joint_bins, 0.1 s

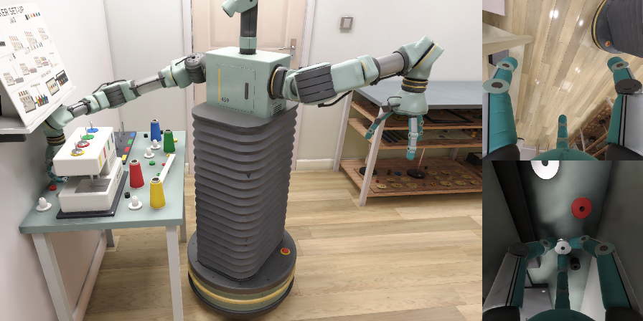R joints 57 52 -56 66 103 -108 125, 533 -488 17, -1 -3 -100, 13 -99 3, 24, tips 0 -19 146, 18 10 146, -17 10 146. L joints 106 24 65 110 25 127 85, 164 586 318, 0 0 -100, 0 -100 0, 142, tips 0 82 147, 71 -41 147, -71 -41 147. Torso joints 286. Base. Camera 1150 662 698, -76 -46 -46, -53 85 3

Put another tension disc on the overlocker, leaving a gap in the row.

130 126 125 127 128 124 136 16 128 128 128 128 128 128 128 128 128 128 128 128 128 128 128 128 255 128 128 128 128 128 128 128 128 128 128 128 128 128
